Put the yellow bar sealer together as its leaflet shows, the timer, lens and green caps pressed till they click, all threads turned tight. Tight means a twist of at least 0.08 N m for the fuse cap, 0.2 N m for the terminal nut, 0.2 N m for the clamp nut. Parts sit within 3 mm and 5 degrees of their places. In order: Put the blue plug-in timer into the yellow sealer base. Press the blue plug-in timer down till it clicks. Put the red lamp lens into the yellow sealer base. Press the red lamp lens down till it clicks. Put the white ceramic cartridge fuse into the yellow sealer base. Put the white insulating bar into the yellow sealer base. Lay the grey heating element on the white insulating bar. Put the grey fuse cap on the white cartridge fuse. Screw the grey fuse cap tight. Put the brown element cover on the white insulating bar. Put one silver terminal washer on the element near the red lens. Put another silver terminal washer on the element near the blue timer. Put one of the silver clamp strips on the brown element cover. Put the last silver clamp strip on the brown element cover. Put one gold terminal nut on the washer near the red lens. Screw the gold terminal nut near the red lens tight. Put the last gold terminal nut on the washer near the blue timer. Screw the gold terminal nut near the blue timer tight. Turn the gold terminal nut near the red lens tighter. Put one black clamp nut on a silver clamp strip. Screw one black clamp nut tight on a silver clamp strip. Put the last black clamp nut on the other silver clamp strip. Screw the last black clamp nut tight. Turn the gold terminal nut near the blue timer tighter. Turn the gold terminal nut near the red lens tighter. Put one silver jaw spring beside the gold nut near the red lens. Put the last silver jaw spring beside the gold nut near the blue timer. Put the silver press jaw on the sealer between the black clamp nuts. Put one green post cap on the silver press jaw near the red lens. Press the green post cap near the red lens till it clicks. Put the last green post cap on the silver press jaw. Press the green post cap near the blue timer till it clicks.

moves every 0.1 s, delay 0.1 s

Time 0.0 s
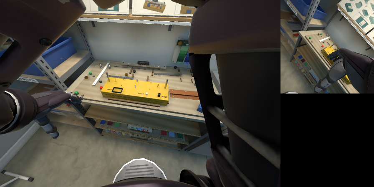C549 R447559279500600500494500600081t513490603i518589604m503590605r489590602l476588586e510488267

hold
R500497500
R500490500e500491500
R500481500e500482500
R500475500e500476500
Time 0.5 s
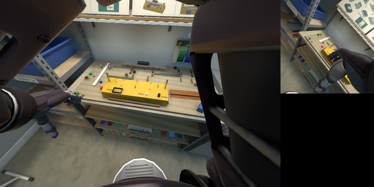C549 R447558279500600500494500600081t513490603i518589604m503590605r489590602l476588586e511488267

R500473500e501476500
R500475500e501477500
R500481500e499478500
R500491500e497485500
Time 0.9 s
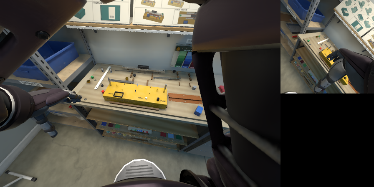C549 R447558279500600500494500600081t513490603i518589604m503590605r489590602l476588586e511487267

hold
R499500500
hold
hold
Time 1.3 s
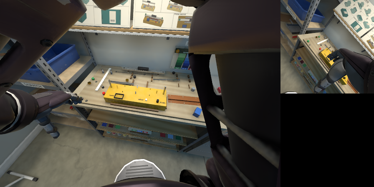C549 R447559279500600500494500600081t513490603i518589604m503590605r489590602l476588586e510488267

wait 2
R501497503500499500500
R504493508499497500500
R508488516497495501500
R512484524496493501500e528498517
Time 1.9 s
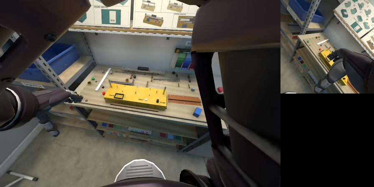C549 R448557281500600499492501600081t513490603i518589604m503590605r489590602l476588586e514488270

R518481532496490501500e537499519
R524479539496488501500e545501522
R532480546496487502500e554506526
R540483551497486502500e560512527
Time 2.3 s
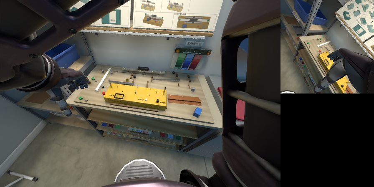C549 R456550294499600493478506597081t513490603i518589604m503590605r489590602l476588586e531488279

R549489555498485502500e565518525
R557495558499485502500e569525522
R564504557500486502500e571531517
R571513555501486502500e572537511
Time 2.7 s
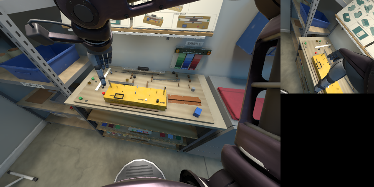C549 R476546316497599489459508591081t513490603i518589604m503590605r489590602l476588586e558497287

R576522549502486502500e570540504
R578530542503487501500e566543496
R577537534504489500500e561544490
R574541525505491499500e554544484
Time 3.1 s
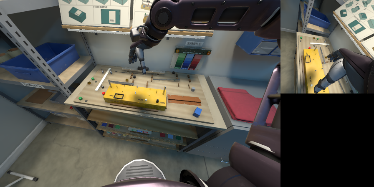C549 R506555334496600491443505582081t513490603i518589604m503590605r489590602l476588586e584514286

R569542517505492499500e547540480
R563541510505493498500e540536477
R554537504504494498500
R543532500503495498500
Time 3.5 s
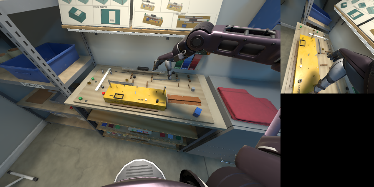C549 R533572341497600497435500576081t513490603i518589604m503590605r489590602l476588586e600529278

R533525498502497498500
R521517498502498498500
R511509498
hold
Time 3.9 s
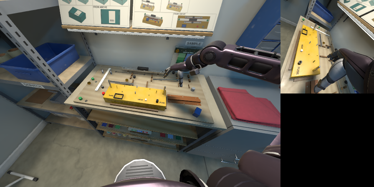C549 R545581340499600500432500573081t513490603i518589604m503590605r489590602l476588586e605535273

hold
hold
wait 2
R498499498
hold
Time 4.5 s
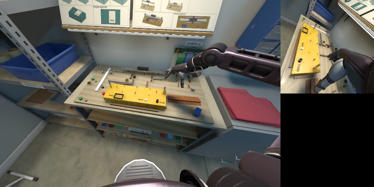C549 R546582340500600500432500573081t513490603i518589604m503590605r489590602l476588586e605535273

hold
hold
B501502499
B504510493
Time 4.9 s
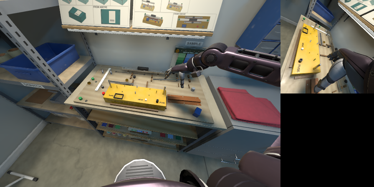C549 R546582340500600500432500573081t513490603i518589604m503590605r489590602l476588586e605535273

B510522484
B516535475
B521545468
B525553462
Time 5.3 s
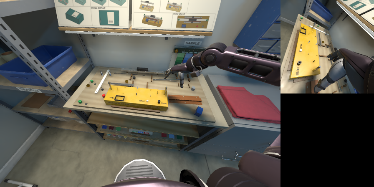C549 R545581340500600500432500573081t513490603i518589604m503590605r489590602l476588586e604535273

B528558458
B528558458
B527556460
R500500500 B524550464
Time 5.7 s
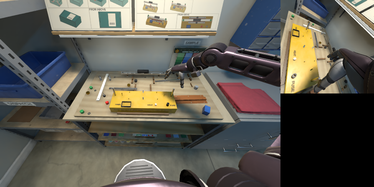C549 R546581340500600500432500573081t513490603i518589604m503590605r489590602l476588586e605535273

B519541471
B514529478
B508517487
hold
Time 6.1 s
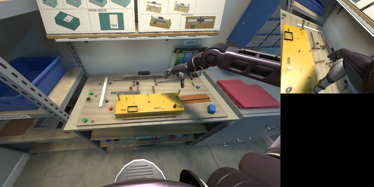C549 R546582340500600500432500573081t513490603i518589604m503590605r489590602l476588586e606535272

hold
hold
hold
hold
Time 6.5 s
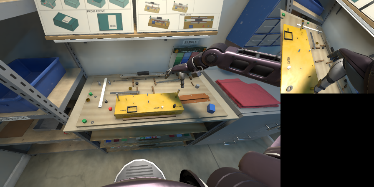C549 R546582340500600500432500573081t513490603i518589604m503590605r489590602l476588586e605535273

hold
hold
hold
hold
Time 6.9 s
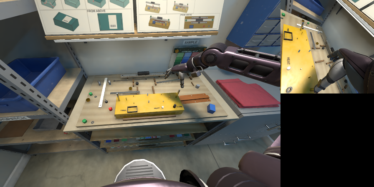C549 R546582340500600500432500573081t513490603i518589604m503590605r489590602l476588586e605535273

hold
R508503497500499500500t500505501i500495501m500494500r500494500l500496502
R520507495500497500500t500512501i500488501m500488500r500488500l500491504
R534512492500495500500t500511501i500487501m500488500r500488500
R543515490500493500500t500512500i500489500m500488500r500488500
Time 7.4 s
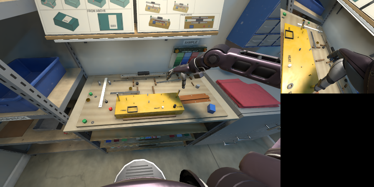C549 R551583339500600500430500571071t513497605i518580606m503582605r490582602l476582589e608539268

R547517489500492500500t500508500r500493500l501491503
R549519489500492500500t500515500i500493500m500496500r500494500l501493502
R550520489500492499500t500504500i500497500m500496500r500496500l500493502
R549521489500492499500t500510500i500495500r500496500
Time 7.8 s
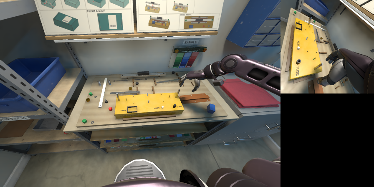C549 R570590335499600500423499563049t513510605i518571606m503573605r490572602l477573592e613546259

R548521489500492499500t502530492i500483498m500489499
R548522489500492499500t500508499i500495500m500498500r500499500l500499500
R549523489500492499500t500491500i500503500
R548523489500492500500
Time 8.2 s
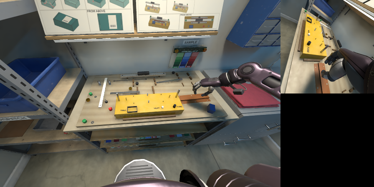C549 R589599330500600500416500555023t513528602i518561605m503566605r490569602l477571592e615550254

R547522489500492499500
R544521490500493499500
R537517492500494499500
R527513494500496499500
